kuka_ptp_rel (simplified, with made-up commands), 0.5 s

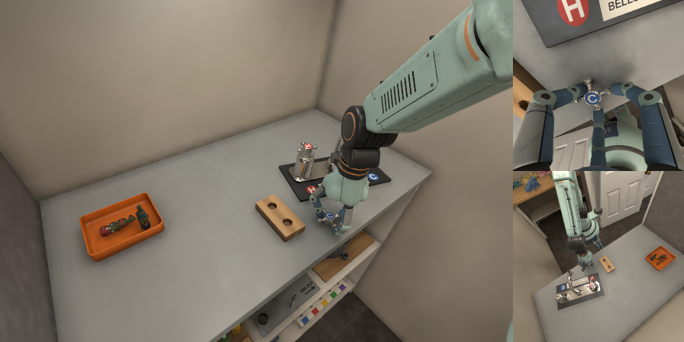R joints 27 5 125 8 40 122, 314 -162 21, 0 0 -100, -90 -44 0, 43, tips 0 -29 147, 25 15 147, -26 15 147. Torso joints 166. Base. Camera 122 237 490, 60 -48 -64, -59 -80 5

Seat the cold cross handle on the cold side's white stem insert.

GRIP(24.9)
SET_thumb({thumb_x 0.0, thumb_y 9.7, thumb_z -5.4})
SET_index({index_x -13.8, index_y -8.2, index_z -7.8})
SET_middle({middle_x 14.0, middle_y -8.2, middle_z -7.8})
